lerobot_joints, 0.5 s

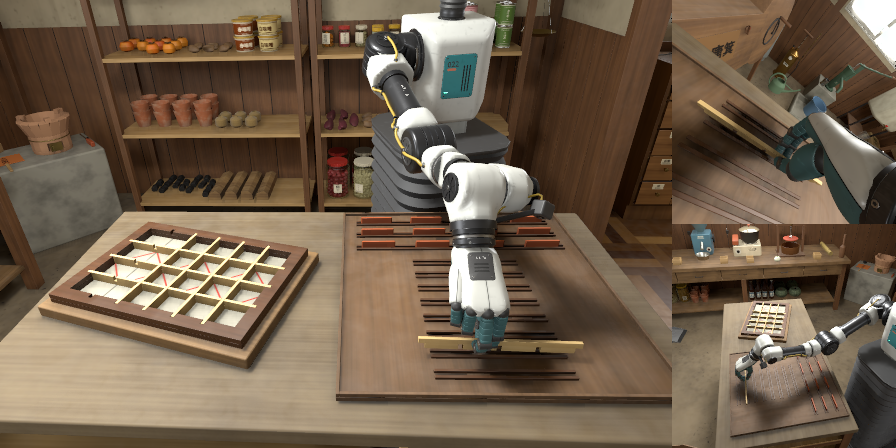R joints 66 0 42 -10 -68 16, 741 -251 40, 0 0 -100, 97 -25 0, 1, tips 15 39 124, 21 54 124, 5 54 123, -9 38 59, -21 38 55. Torso joints 305. Base. Camera 1192 -557 531, -85 17 -50, 22 98 -3
{"j1.pos": 65.6, "j2.pos": -0.5, "j3.pos": 42.3, "j4.pos": -9.8, "j5.pos": -68.0, "j6.pos": 15.6, "grip.pos": 1, "thumb_x.pos": 15.3, "thumb_y.pos": 38.6, "thumb_z.pos": 124.3, "index_x.pos": 21.3, "index_y.pos": 54.4, "index_z.pos": 124.3, "middle_x.pos": 5.4, "middle_y.pos": 53.9, "middle_z.pos": 123.2, "ring_x.pos": -9.4, "ring_y.pos": 38.0, "ring_z.pos": 58.6, "little_x.pos": -20.9, "little_y.pos": 37.8, "little_z.pos": 54.5, "t1.pos": 304.5, "forward.pos": 0.0, "left.pos": 0.0, "turn_left.pos": 0.0}

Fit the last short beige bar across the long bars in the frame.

{"j1.pos": 59.4, "j2.pos": 4.7, "j3.pos": 60.5, "j4.pos": -12.4, "j5.pos": -82.6, "j6.pos": 24.5, "grip.pos": 0, "thumb_x.pos": 16.3, "thumb_y.pos": 59.9, "thumb_z.pos": 115.5, "index_x.pos": 20.5, "index_y.pos": 45.5, "index_z.pos": 120.8, "middle_x.pos": 4.6, "middle_y.pos": 45.7, "middle_z.pos": 119.0, "ring_x.pos": -9.5, "ring_y.pos": 38.0, "ring_z.pos": 58.7, "little_x.pos": -20.3, "little_y.pos": 38.1, "little_z.pos": 54.7, "t1.pos": 304.5, "forward.pos": -0.1, "left.pos": -0.2, "turn_left.pos": 0.0}
